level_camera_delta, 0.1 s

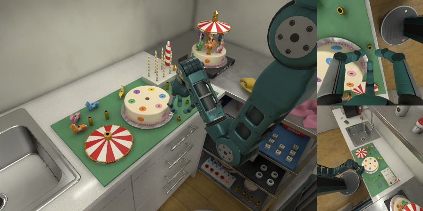R 102 569 630, -1 100 1, 3 1 -100, 29, tips 0 -23 152, 20 11 153, -20 11 153. Base. Camera 654, 2 66 75, 100 -2 0

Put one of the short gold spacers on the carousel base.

R501511502499501500501t500500501i500500500m500500500 B500500500
